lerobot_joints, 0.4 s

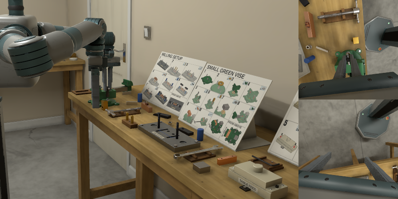R joints 92 78 -78 140 -78 99 -117, 375 -370 189, 0 0 -100, 0 100 0, 128. L joints 83 46 -85 132 -94 93 15, 453 194 98, 0 0 -100, -94 -34 0, 15. Torso joints 712. Base. Camera 343 -1667 535, 17 95 -26, 98 -17 2
{"right_j1.pos": 92.4, "right_j2.pos": 77.5, "right_j3.pos": -77.7, "right_j4.pos": 139.8, "right_j5.pos": -78.5, "right_j6.pos": 99.0, "right_j7.pos": -116.8, "right_grip.pos": 100, "left_j1.pos": 83.0, "left_j2.pos": 46.3, "left_j3.pos": -84.9, "left_j4.pos": 131.6, "left_j5.pos": -93.8, "left_j6.pos": 93.1, "left_j7.pos": 15.0, "left_grip.pos": 12, "t1.pos": 712.4, "forward.pos": 0.0, "left.pos": 0.0, "turn_left.pos": 0.0}

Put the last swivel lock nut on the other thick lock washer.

{"right_j1.pos": 92.4, "right_j2.pos": 77.5, "right_j3.pos": -77.7, "right_j4.pos": 139.8, "right_j5.pos": -78.5, "right_j6.pos": 99.0, "right_j7.pos": -116.8, "right_grip.pos": 100, "left_j1.pos": 81.7, "left_j2.pos": 46.3, "left_j3.pos": -85.6, "left_j4.pos": 131.6, "left_j5.pos": -95.6, "left_j6.pos": 92.5, "left_j7.pos": 14.9, "left_grip.pos": 0, "t1.pos": 712.5, "forward.pos": -0.1, "left.pos": -0.1, "turn_left.pos": 0.0}
